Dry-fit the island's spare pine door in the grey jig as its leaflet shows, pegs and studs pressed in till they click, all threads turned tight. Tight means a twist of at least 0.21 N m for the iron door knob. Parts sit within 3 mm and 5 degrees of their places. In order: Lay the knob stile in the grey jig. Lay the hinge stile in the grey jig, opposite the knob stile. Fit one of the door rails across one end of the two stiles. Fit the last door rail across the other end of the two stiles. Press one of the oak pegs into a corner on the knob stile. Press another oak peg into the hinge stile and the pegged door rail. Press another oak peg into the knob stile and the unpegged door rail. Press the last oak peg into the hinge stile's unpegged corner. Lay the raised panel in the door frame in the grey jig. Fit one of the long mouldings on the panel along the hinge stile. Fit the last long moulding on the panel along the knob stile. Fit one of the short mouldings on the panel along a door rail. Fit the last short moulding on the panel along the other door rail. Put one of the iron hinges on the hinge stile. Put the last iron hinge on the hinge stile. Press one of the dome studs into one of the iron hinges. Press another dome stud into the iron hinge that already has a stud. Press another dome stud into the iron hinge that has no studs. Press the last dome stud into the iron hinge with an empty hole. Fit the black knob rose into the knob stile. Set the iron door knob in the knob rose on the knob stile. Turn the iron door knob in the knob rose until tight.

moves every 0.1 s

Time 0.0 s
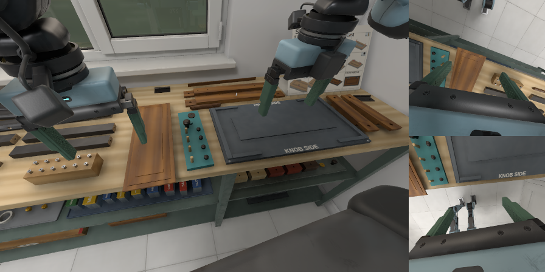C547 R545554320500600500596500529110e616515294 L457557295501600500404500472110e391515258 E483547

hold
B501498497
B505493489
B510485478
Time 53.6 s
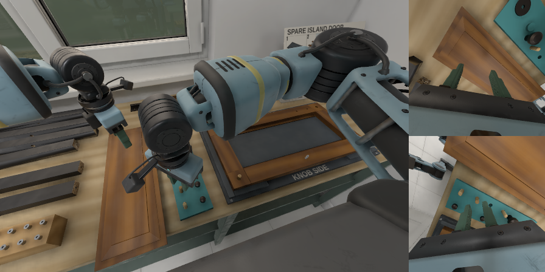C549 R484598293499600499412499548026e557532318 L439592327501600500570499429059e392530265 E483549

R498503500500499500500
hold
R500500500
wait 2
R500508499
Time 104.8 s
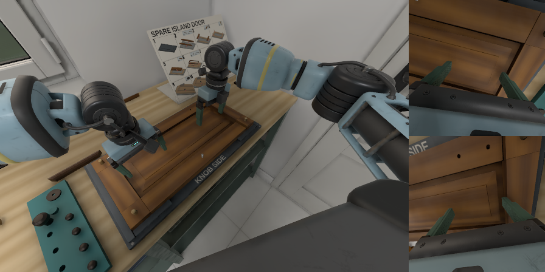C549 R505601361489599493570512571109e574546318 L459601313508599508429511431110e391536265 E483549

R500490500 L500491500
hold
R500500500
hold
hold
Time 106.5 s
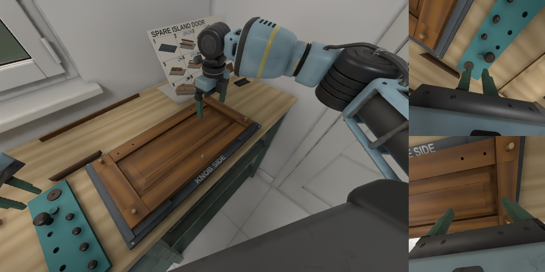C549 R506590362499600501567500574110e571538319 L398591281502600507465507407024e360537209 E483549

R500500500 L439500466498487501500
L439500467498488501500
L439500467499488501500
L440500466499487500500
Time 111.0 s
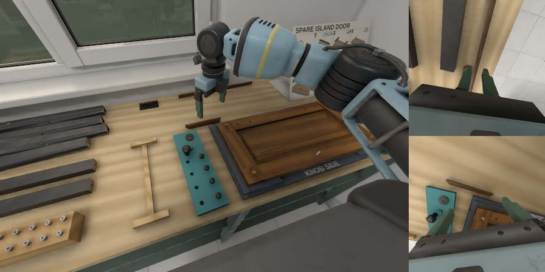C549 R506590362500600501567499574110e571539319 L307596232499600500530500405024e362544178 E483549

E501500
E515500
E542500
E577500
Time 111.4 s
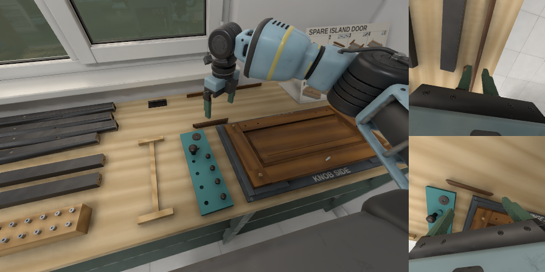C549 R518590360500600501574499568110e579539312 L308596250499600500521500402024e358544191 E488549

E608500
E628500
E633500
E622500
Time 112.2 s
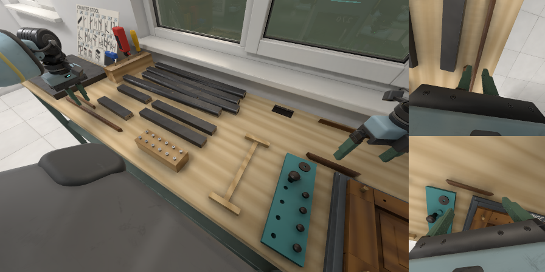C549 R605590308501600501600499495110e612539231 L379596381500600500445500417024e372544304 E534549

hold
hold
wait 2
L499510500
L499520500
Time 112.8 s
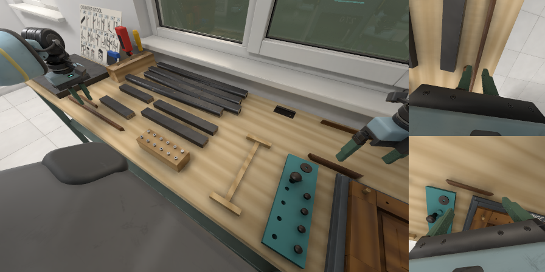C549 R606590307501600501600499494110e612539229 L380597383500600501444500417024e372544306 E534549

L498525499
L498525500500500499500
L499521500
L500515500
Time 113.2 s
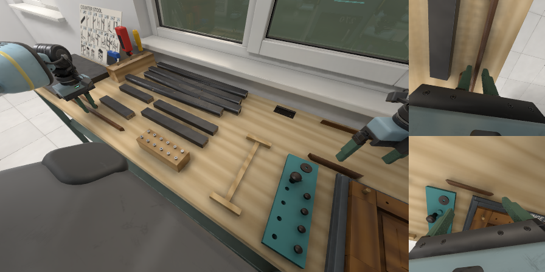C549 R606590307501600501600499494110e612539229 L380608383500600500444500417024e373544306 E534549

L500508500
hold
hold
L500500500500500500476
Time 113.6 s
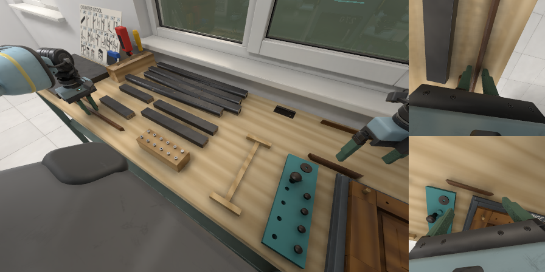C549 R606590307501600501600499494110e612539229 L380610383500600500444500417024e373544306 E534549

hold
hold
hold
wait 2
L501490499
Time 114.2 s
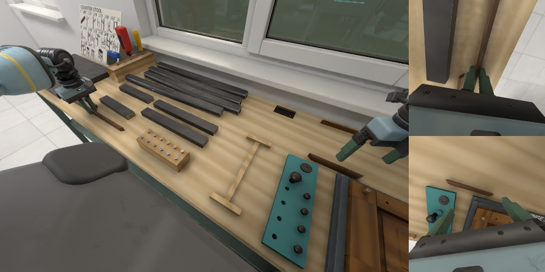C549 R606590307501600501600499494110e612539229 L380610383500600500444500417011e373544306 E534549

L504479497500502500500
L515474491500507500500
L527475484499512500500
L538475477499517500500
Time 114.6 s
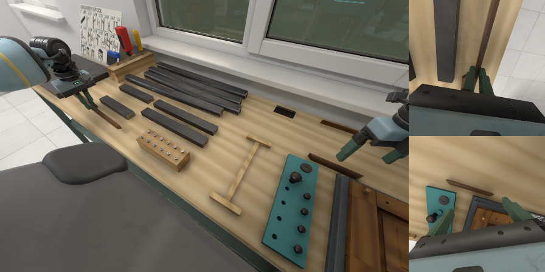C549 R606590307501600501600499494110e612539229 L386600379500600500436500423011e371544303 E534549

L545475473500520500500
L549476471500521500500e496502493
L550478470499522499500e499502497
L550480470499522499500e501500501
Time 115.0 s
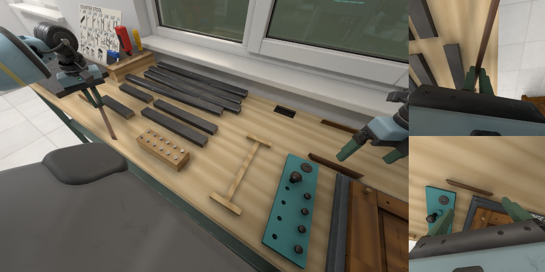C549 R606590307501600501600499494110e612539229 L406589366500600500416500446011e368544299 E534549

L549481471499522500500e504498505
L546483473499520500500e506497509
L541487476499518499500e507497511
L534493480499515499500
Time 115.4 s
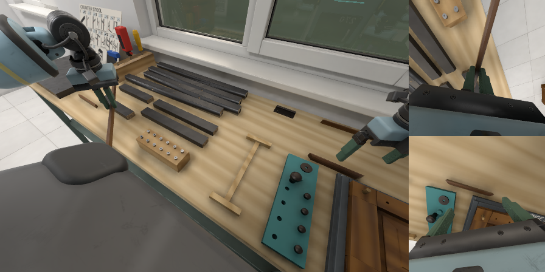C549 R606590307501600501600499494110e612539229 L425582355500600500404500473011e370543302 E534549

L526499485499511500500
L515501492499506500500
hold
hold
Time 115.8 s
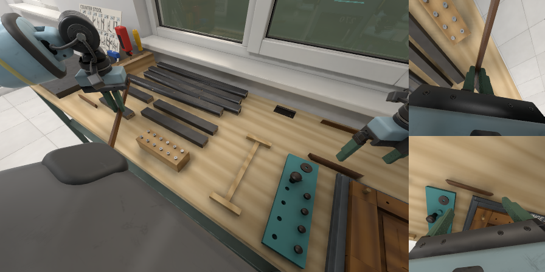C549 R606590307501600501600499494110e612539229 L432582350500600499401500484011e372542305 E534549

hold
hold
B500499499
B501496494
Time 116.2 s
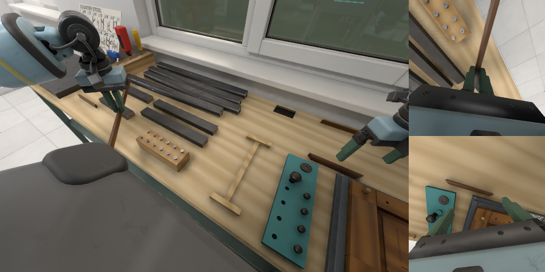C549 R606590307501600501600499494110e612539229 L432582351500600499401500483011e372542305 E534549

B502490484
L501499499 B503483472
B503476461
B504471453
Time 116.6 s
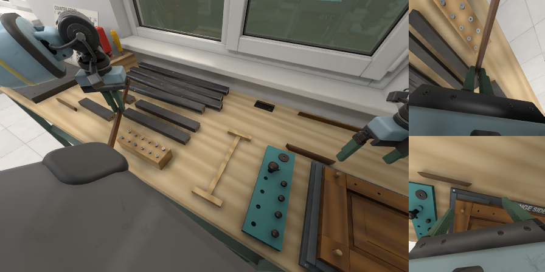C549 R606590307501600501600499493110e613539229 L432582350500600499401500483011e372542304 E534549

B504468448
B504466445
B504466445
B505469449
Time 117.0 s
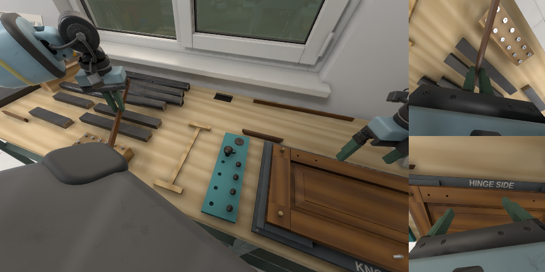C549 R606590307501600501600499493110e610539233 L432582350500600499401500483011e368542303 E534549

B504472454
B503477462
B502483472
L499500500501500499500 B502491484
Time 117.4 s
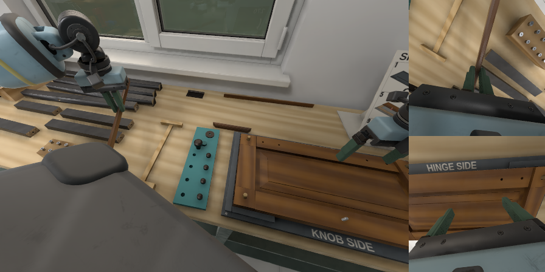C549 R605590307500600501600500494110e611539231 L432582350500600499401500483011e370542304 E534549

B501496492
B503495489
B508487476
B512479460
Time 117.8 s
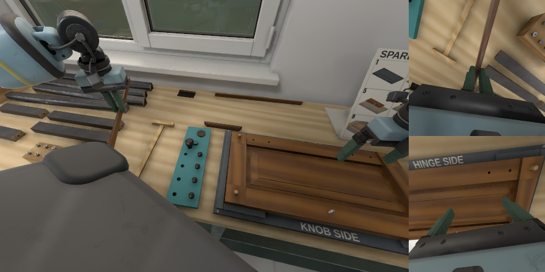C549 R606589307501600501600499493110e612539231 L432582351502600500401502483011e370543303 E535549

B515472448
B517468441
B518466437
B517467437
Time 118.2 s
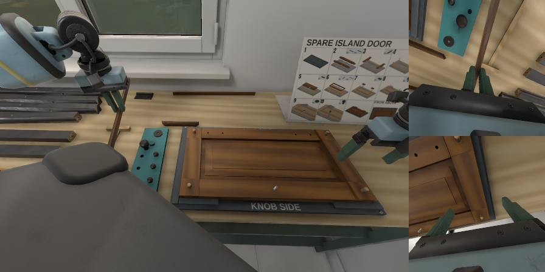C549 R606590307501600501600499493110e610539232 L432582350501600500401501483011e367543302 E534549

B516470442
B514474451
B511480462
B506488476
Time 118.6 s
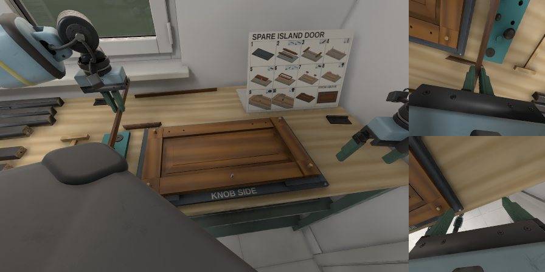C549 R605590307500600501600500494110e611539231 L432582350500600500401500483011e369542303 E534549

hold
hold
hold
hold
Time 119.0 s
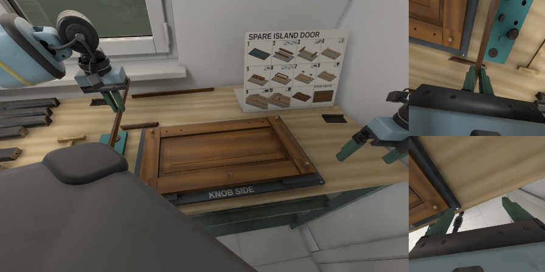C549 R606590307501600501600499494110e613539229 L432582350501600500401501483011e372543304 E534549

hold
hold
hold
L502500500500499500500
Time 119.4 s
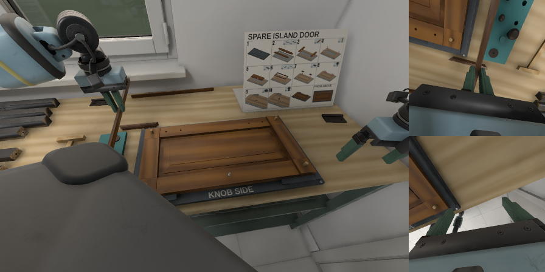C549 R606590307501600501600499494110e612539229 L432582350501600500401501483011e372543304 E534549

L515501499500492500500
L530502498500484500500
L544503497500476500500
L553504496500471500500
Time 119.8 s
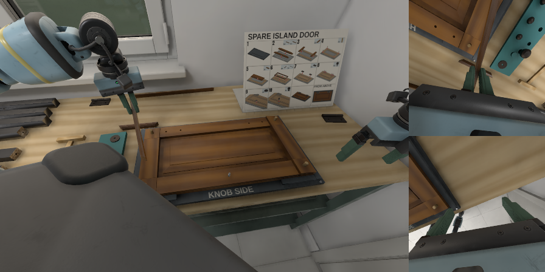C549 R606590307501600501600499494110e612539229 L446583349501600500410501457011e377541311 E534549

L557504495500469500500
L558504495500469499500
L558504496500468499500e542492532
L558504496500468500500e545492529
